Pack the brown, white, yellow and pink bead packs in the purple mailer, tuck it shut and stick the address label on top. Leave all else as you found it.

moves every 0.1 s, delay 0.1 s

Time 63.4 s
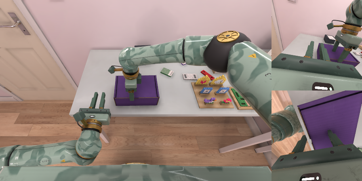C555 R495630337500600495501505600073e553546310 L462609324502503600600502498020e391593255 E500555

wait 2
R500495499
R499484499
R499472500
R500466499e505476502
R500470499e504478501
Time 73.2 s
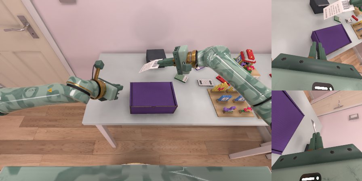C555 R526597356417545533461411524000e607581276 L483611334546571553582489444007e388568283 E500555

R496503461506476507500 L518500505478516503494
R496512464505477506500 L517499505479516503500
R497521469504480505500 L515498504480515503500
R497524480502487504500 L512498502484512502500
R499521490501494502500 L509498500489508501500
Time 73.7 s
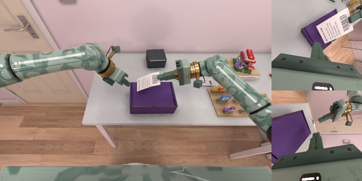C555 R524603338406535502465406501000e605586271 L492611337550586509565469431000e399556297 E500555

R499512496 L504499499494504501500
hold
L500500499
hold
hold
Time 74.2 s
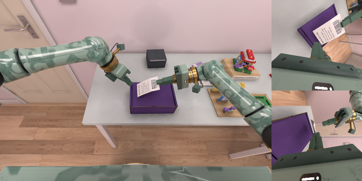C555 R524607337406534499466406499000e603589271 L494610337550587500562464430000e405554301 E500555

hold
R500500499
Re502497501 L499499499
hold
hold
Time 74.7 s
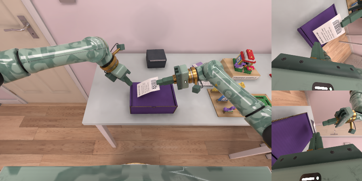C555 R524608337406534499466406499000e604588271 L494610337550587500562465430000e404555300 E500555

hold
R505507502 L509504499
R510515503 L519509500
R513519503499500500500 L525513500
R512519503 L528514501
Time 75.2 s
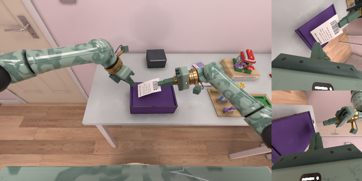C555 R527612338406534499466406499000e603589271 L499613337550587500562465430000e408556302 E500555

R509519501500500498500 L528514501
R507518500500500495500 L528514500
R506517499500499490500 L529514500501500500500
R506516500501499485500 L528514500
R505513500501500483500 L522513500
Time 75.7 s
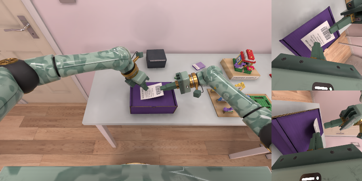C555 R531622339410543498457410500000e602589271 L514621337550587500562465430000e421561305 E500555

R503510499500500484500 L515512500
R502506499500500490500 L509511500
R501502500 L505511499
L503511499
L502510500
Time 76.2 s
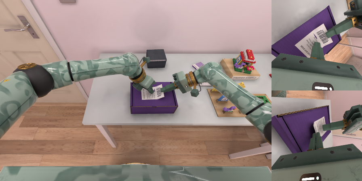C555 R533625339419558499442419499000e604586273 L520628337550587501562465430000e430565305 E500555

L501506501
hold
hold
L494503500
L488502500
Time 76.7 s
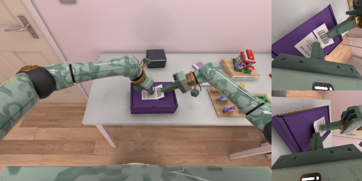C555 R533625339419558499442419498000e604586273 L521629338550587501562465430000e431567305 E500555

L483503500
L480503500500500501500
L481503500
R501500500499500499512 L484504500e489496500
R501499500 L489505500
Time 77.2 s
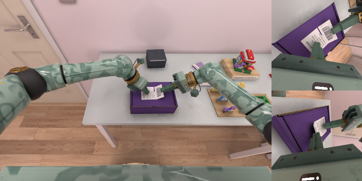C555 R532625339419558499442419498001e604586273 L514629337551586501561464430000e424567303 E500555

R501496500 L493505500
L495505500
R504497500
R509498500
R516497500500500499495
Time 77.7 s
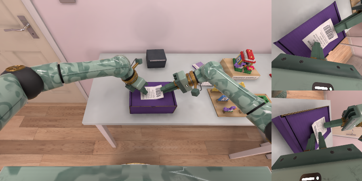C555 R533624339419559499441419499012e604586273 L512629338551586501562464430000e422566304 E500555

R515494499500500495500
R507491499500500491488
R491491499500500490500
R476494498500500491500e495493513
R465499498500500494500
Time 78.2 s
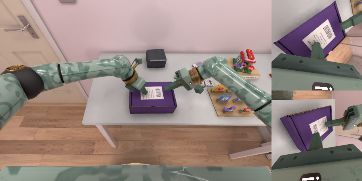C555 R535621338427568499432427499000e608582274 L512629338551586501562465430000e422566304 E500555

R462503499
R468506499
R477508500500500500500
R486509500
R491510500
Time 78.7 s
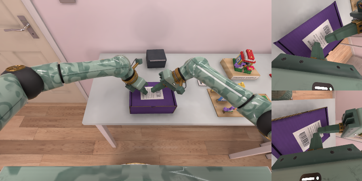C555 R519624338429571499429429499000e600584279 L512629338551586501562465430000e423566304 E500555

R495511499
R497511499
R498507500
hold
hold
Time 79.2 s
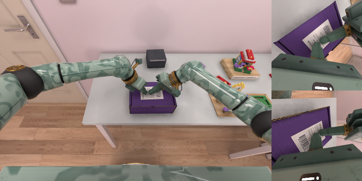C555 R517628338429570499430429499000e597586279 L512629338551586501562465430000e422566304 E500555

R506502500
R514502500
R522503501
R525503501
R525503501
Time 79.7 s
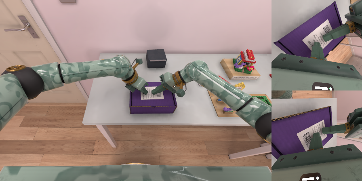C555 R523628338428570499430428499000e600586278 L513629338551586501562465430000e423566304 E500555

R525503501
R523503501
R520503500
R513503500
hold
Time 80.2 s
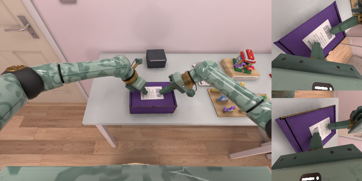C555 R532627338428569499431428499000e605584275 L512629338551586501562465430000e423566304 E500555

hold
hold
R505491500 L497494499
R507480500500500498515 L494482499500500501515
R511471498500500499500 L489472497
R518468494500500500540 L481468493500500500540
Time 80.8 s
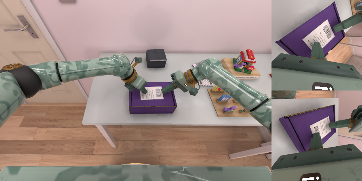C555 R534624338429571499429429499000e607582274 L511626337550586501562465430000e421564303 E500555

R528467492500500501528 L472467490500500500528
R537468490500500500529 L464468488499500500529
R540470489499500500500 L461470488
R537472489499500501511 L463472488499501500511
R529478492 L471478490
